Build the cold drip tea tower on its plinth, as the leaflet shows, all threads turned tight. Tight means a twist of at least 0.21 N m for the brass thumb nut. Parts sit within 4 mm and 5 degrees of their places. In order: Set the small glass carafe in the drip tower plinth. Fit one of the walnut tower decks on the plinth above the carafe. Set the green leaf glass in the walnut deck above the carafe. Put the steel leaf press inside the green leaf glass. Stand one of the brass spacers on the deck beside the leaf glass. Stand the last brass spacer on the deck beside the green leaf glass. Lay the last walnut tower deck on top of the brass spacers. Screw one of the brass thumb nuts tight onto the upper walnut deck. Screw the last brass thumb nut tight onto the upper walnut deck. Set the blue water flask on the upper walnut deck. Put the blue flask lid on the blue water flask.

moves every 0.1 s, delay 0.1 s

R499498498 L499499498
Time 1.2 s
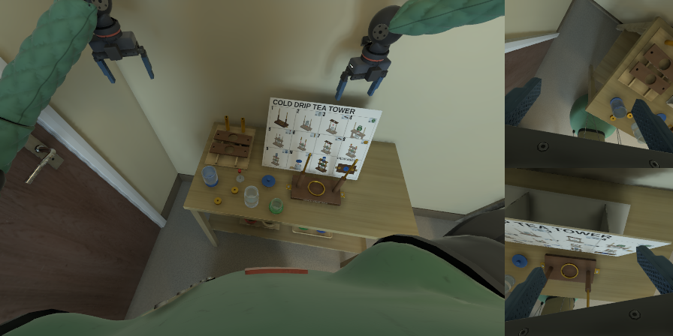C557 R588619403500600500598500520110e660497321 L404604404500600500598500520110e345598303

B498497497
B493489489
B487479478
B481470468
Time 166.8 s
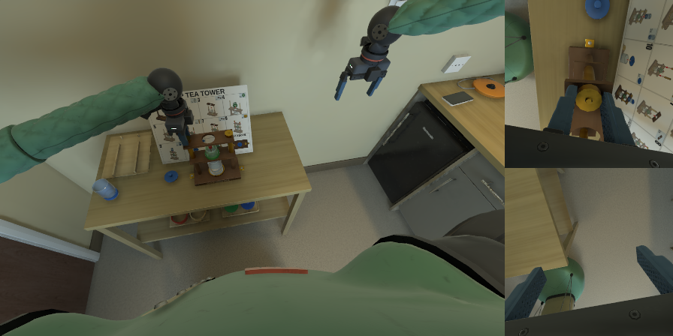C557 R587619403500600500598500520110e660497322 L443642372499600500500500600029e340595299

L500499499500543500500e500489506
L500499499500550500500
L499499499500554500500
L499499498500553500500e499488506
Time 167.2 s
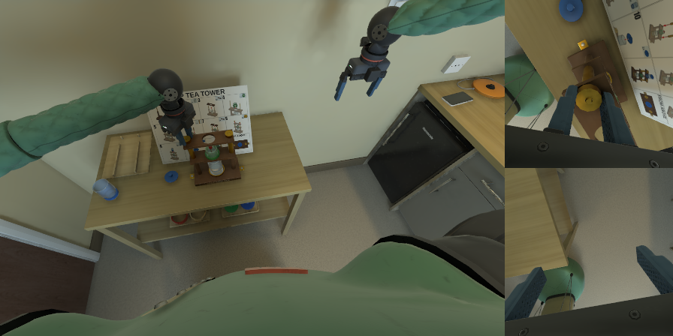C557 R587619403500600500598500520110e660497322 L443642372499600500562500579029e339590301

L499499498500554500500
L499499498500553500500
L499499498500554500500e501489506
L499499498500553500500
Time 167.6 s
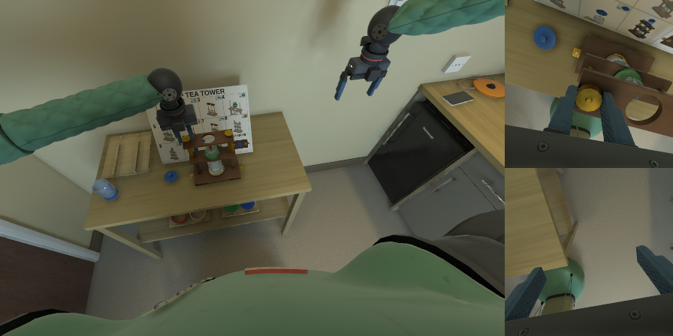C557 R587619403500600500598500520110e660497322 L443642372500600501600500508029e337584302

L499499498500553500500
L499499498500554500500e502490506
L499499498500554500500
L499499498500554500500
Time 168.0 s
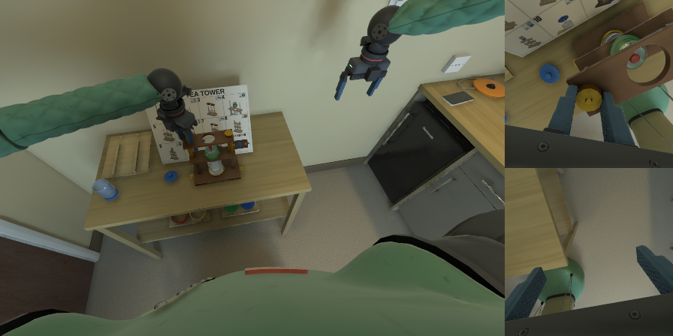C557 R587619403500600500598500520110e660497322 L443642372500600501574500433029e336579303

L499499498500553500500e503490507
L499499498500553500500
L499499498500554500500
L499499499500553501500
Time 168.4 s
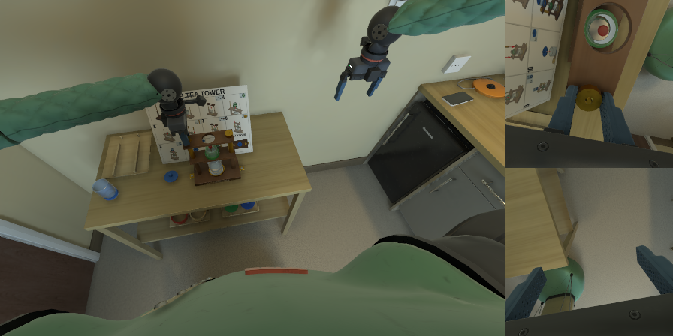C557 R587619403500600500598500520110e660497322 L443642372501600500501500400029e336575304

L499499499500553501500e504490508
L499499499500553500500
L499499499500554500500
L499499499500555500500e503492506
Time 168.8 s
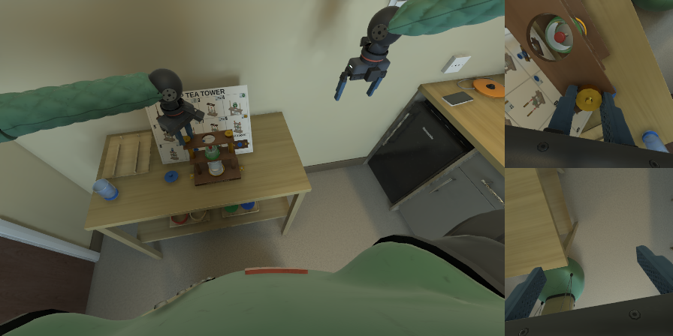C557 R587619403500600500598500520110e660497322 L443642372500600500428500430029e336570305

L499499499500554500500
L499499499500553500500
L499499499500553500500e503492506
L499499499500552500500
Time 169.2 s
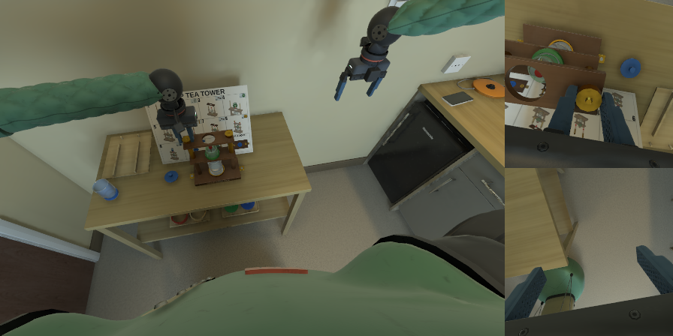C557 R587619403500600500598500520110e660497322 L443642372500600499400500506029e336566307

L499499499500547500500
L499499499500539500500
L499499499501524500500
hold
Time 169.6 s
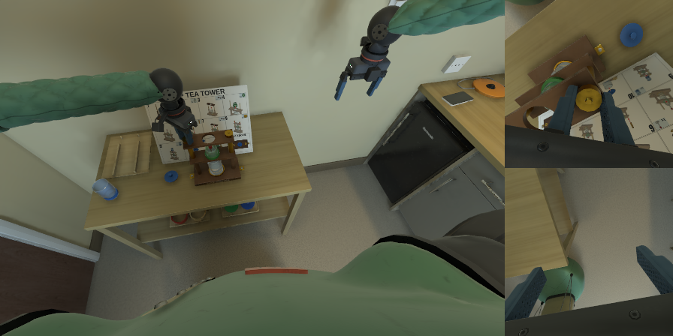C557 R587619403500600500598500520110e660497322 L443642372499600499424500565029e337564307

L499499499500501500500
hold
L500499499500500500510
L500499499500499500508
L500499499500496500500
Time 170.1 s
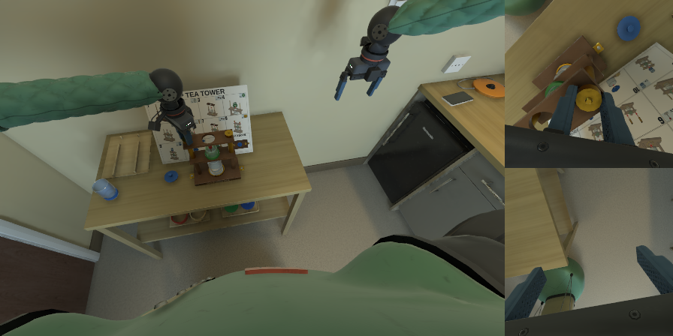C557 R587619403500600500598500520110e660497322 L443642372499600500426500567029e337564307

L499499499500481500500e504502504
L499498498500464500500
L499498498501454500500
L499499498501450500500
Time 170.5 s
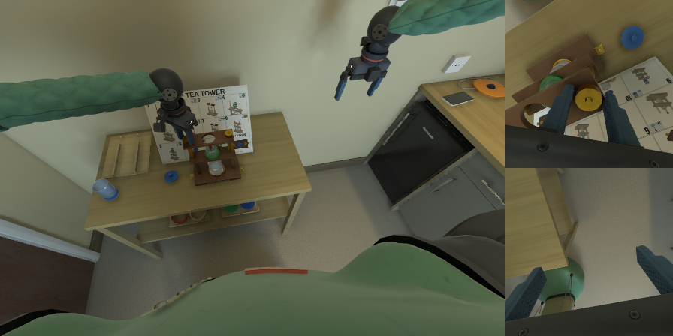C557 R587619403500600500598500520110e660497322 L443642372499600499406500535037e336566307

L499499499500448500500e502509501
L500499499500448500500
L500499499500447500500
L500499499500448499500e502510500
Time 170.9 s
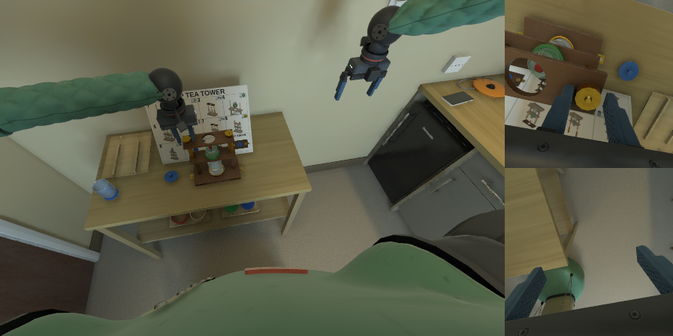C557 R587619403500600500598500520110e660497322 L443642372500600499409500458037e336570306

L499499499500448500500
L499499498500448500500
L499499498500447500500
L499499499500447500500e503510501
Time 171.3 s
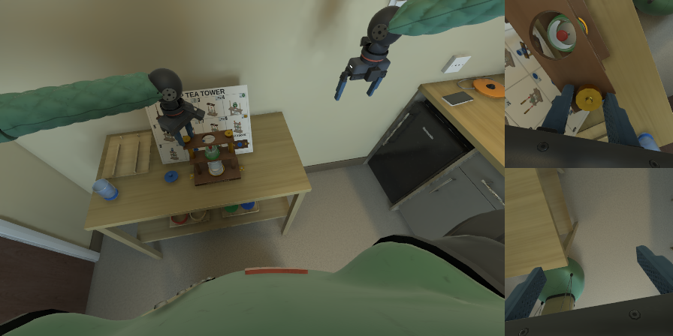C557 R587619403500600500598500520110e660497322 L443642372500600500467500406037e336574304

L500499499500447500500
L500498499500447500500
L499499499500448500500
L499500499500449500500e504510501
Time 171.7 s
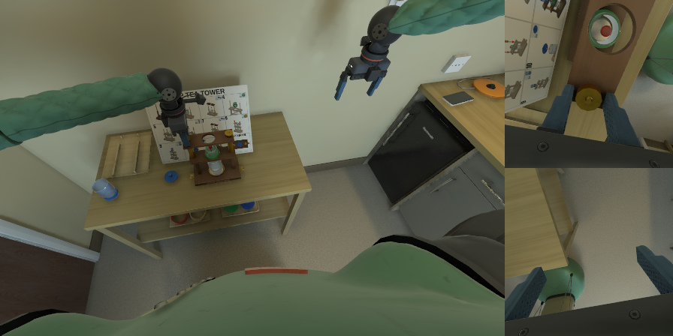C557 R587619403500600500598500520110e660497322 L443642372501600500546500411037e336578303

L499499499500449500500
L499499498500447500500
L500499498500448500500e504511501
L500498499500448500500
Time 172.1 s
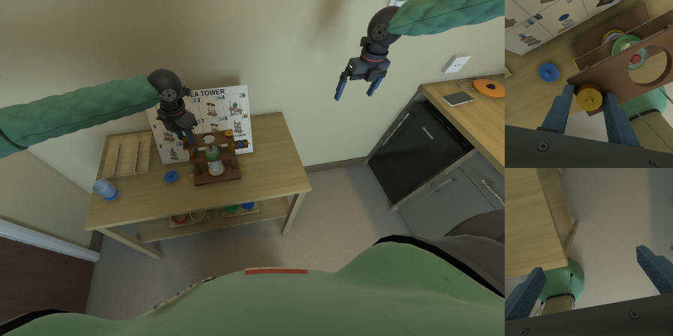C557 R587619403500600500598500520110e660497322 L443642372500600500595500470037e337582302

L499498499500448500500
L499499499500448500500
L499499499500447500500e505513500
L499499499500447500500
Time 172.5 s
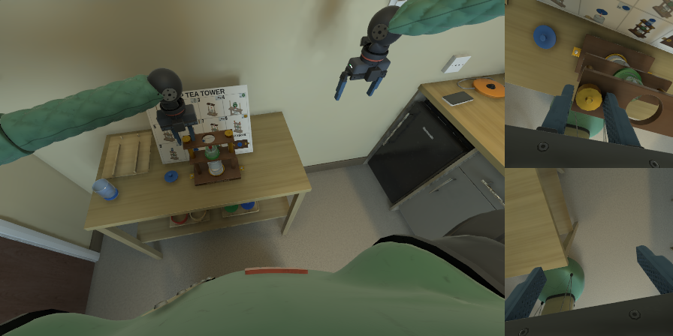C557 R587619403500600500598500520110e660497322 L443642372500600500588500547037e338588301

L499499498500448500500
L499500498500448500500e506514500
L499499499501454500500
L499498499501460500500
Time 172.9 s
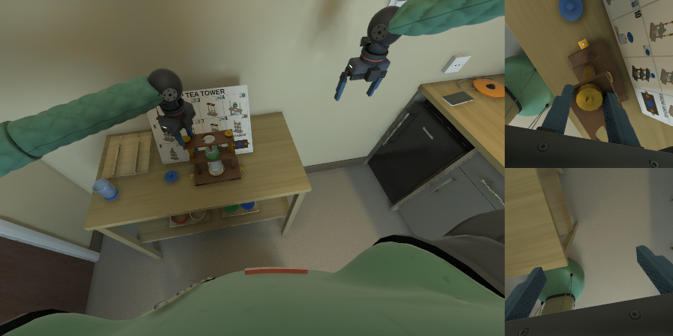C557 R587619403500600500598500520110e660497322 L443642372500600500529500596037e339593299

L499499498500475500500
L500499499500487500463
L500499499500495500500
L499499499500501500500
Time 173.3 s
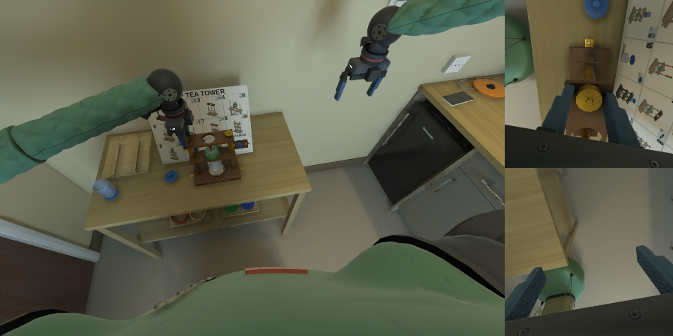C557 R587619403500600500598500520110e660497322 L443642372500600500496500600037e340596299

L499499499500515500500
L499499499500530500500e500491506
L499499499500541500500
L499499499500547500500
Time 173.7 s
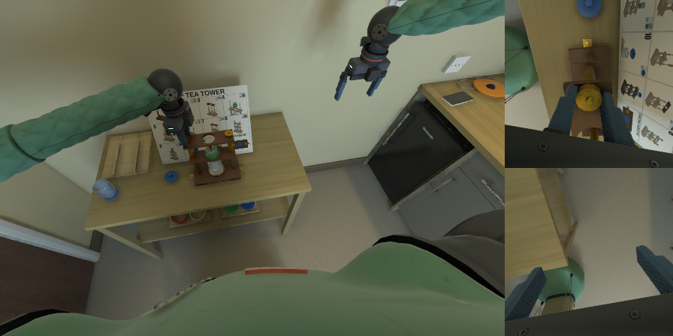C557 R587619403500600500598500520110e660497322 L443642372500600500527500596029e339592300

L499499499500549500500e500488506
L499499499500551500500
L499499499500551500500
L499499499500551500500e500489506
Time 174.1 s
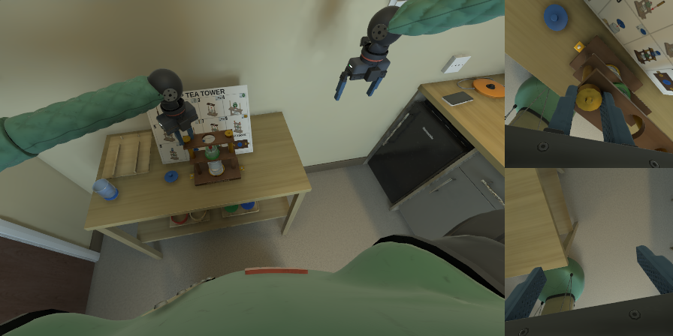C557 R587619403500600500598500520110e660497322 L443642372500600500586500552029e338587301

L499499499500550500500
L499499499500551500500
L499499499501551500500e501490505
L499499499501549500500
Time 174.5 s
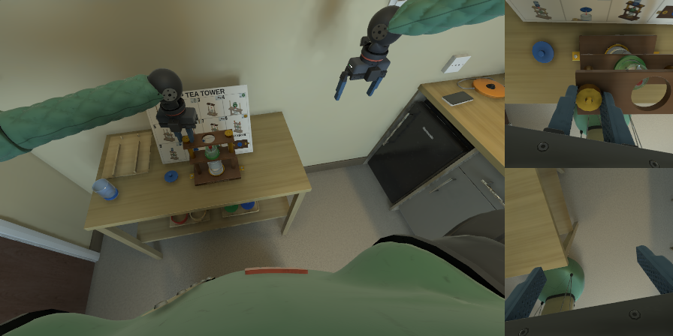C557 R587619403500600500598500520110e660497322 L443642372500600500597500477029e337582302

L499499499500550500500
L499499499500550500500e503491507
L499499499500550500500
L499499498500551500500
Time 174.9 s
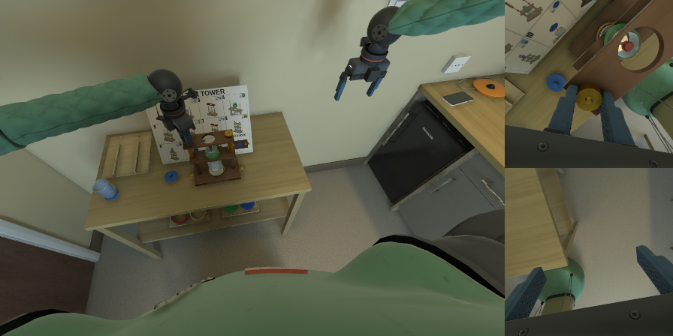C557 R587619403500600500598500520110e660497322 L443642372500600500555500416029e336577304

L499499498500550500500e502490506
L499499498500551500500
L499499498500550500500
L499499498500551500500
